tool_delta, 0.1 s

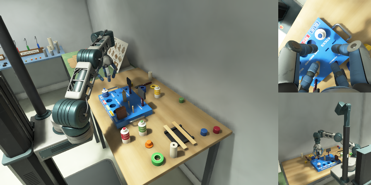R -251 486 992, 2 100 0, 92 -1 39, 52, tips 0 -35 157, 35 0 157, 0 36 157, -35 0 158. Base. Camera 676, -4 53 85, 100 8 0

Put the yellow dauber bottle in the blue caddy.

R482545481500500501501t500500500i501500500m500500500r499500500 B500500500
